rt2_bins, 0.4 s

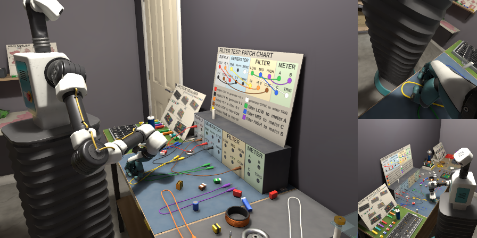R 184 -274 2, -25 -3 -97, -12 99 0, 11, tips 17 29 106, 17 65 108, 6 43 74, -10 41 66, -21 39 59. Base. Camera -386 -1209 637, 64 70 -32, 73 -69 -3

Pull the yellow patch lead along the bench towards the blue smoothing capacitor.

0 128 128 123 128 128 128 226 128 128 128 128 128 128 128 128 128 128 128 128 128 128 128 128 128 128
